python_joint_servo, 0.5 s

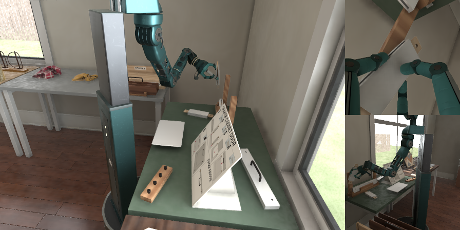R joints -31 29 92 -70 -110 -52, 604 97 241, 75 -29 -60, 34 94 -2, 38, tips 0 -36 152, 4 2 141, -35 20 152. Torso joints 701. Base. Camera -389 -1009 712, 46 76 -47, 86 -51 2
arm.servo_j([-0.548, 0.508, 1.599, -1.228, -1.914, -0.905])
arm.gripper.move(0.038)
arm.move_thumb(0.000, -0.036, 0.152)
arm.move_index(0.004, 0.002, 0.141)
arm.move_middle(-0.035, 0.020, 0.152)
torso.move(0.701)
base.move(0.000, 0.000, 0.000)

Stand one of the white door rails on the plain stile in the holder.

arm.servo_j([-0.488, 0.531, 1.429, -1.279, -1.893, -1.183])
arm.gripper.move(0.023)
arm.move_thumb(0.000, -0.009, 0.142)
arm.move_index(0.004, 0.003, 0.141)
arm.move_middle(0.003, 0.003, 0.135)
